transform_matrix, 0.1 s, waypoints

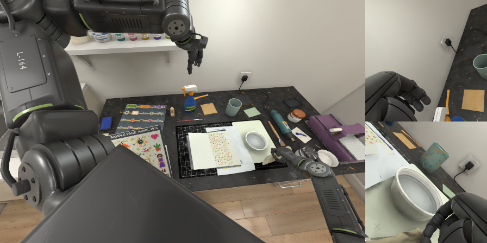R 571 -261 41, 14 14 -98, 70 68 20, 0, tips 14 35 90, 16 46 91, 6 38 52, -8 36 47, -18 35 43. L 517 232 433, 0 0 -100, -100 0 0, 49, tips 13 -9 105, 18 -71 106, 3 -70 105, -10 -71 102, -23 -73 92. Base. Head 31 54. Camera 116 38 694, 49 30 -81, 52 -85 0
right matrix: -0.695 0.705 0.141 0.571 0.719 0.681 0.139 -0.261 0.002 0.198 -0.980 0.041; gripper: 0.000; thumb: 0.014 0.035 0.090; index: 0.016 0.046 0.091; middle: 0.006 0.038 0.052; ring: -0.008 0.036 0.047; little: -0.018 0.035 0.043
left matrix: 0.001 -1.000 -0.002 0.517 -1.000 -0.001 0.001 0.232 -0.001 0.002 -1.000 0.433; gripper: 0.049; thumb: 0.013 -0.009 0.105; index: 0.018 -0.071 0.106; middle: 0.003 -0.070 0.105; ring: -0.010 -0.071 0.102; little: -0.023 -0.073 0.092
base: 0.000 0.000 0.000
head: 0.549 0.950

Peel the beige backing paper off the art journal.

right matrix: -0.692 0.712 0.119 0.565 0.722 0.682 0.115 -0.262 0.001 0.165 -0.986 0.025; thumb: 0.015 0.039 0.087; index: 0.017 0.040 0.088; ring: -0.008 0.034 0.048; little: -0.018 0.034 0.044
left matrix: 0.001 -1.000 -0.001 0.518 -1.000 -0.001 0.002 0.233 -0.002 0.001 -1.000 0.432; gripper: 0.050; thumb: 0.013 -0.008 0.105
base: 0.001 0.000 -0.001
head: 0.534 0.938
